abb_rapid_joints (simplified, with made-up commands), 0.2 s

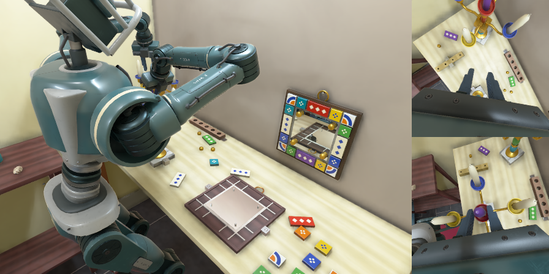R joints 110 11 -94 113 -79 51 13, 302 140 296, -1 53 -85, 100 1 0, 30. L joints 126 66 -107 114 94 -99 -90, 422 343 333, 18 19 -97, 72 -70 0, 30. Torso joints 407. Base. Camera -180 -712 707, 57 63 -53, 75 -66 1
T_ROB_R: MoveAbsJ [109.9,10.6,-93.7,113.2,-78.7,51.3,13.0], v10, fine, tool0;
T_ROB_R: g_MoveTo 29.9;
T_ROB_L: MoveAbsJ [126.2,66.4,-107.4,113.8,93.9,-99.3,-89.8], v10, fine, tool0;
T_ROB_L: g_MoveTo 29.6;
Set_torso [406.5];
Set_base [0.0,0.0,0.0];

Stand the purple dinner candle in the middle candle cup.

T_ROB_R: MoveAbsJ [110.4,11.5,-92.9,113.5,-77.6,52.0,12.4], v40, fine, tool0;
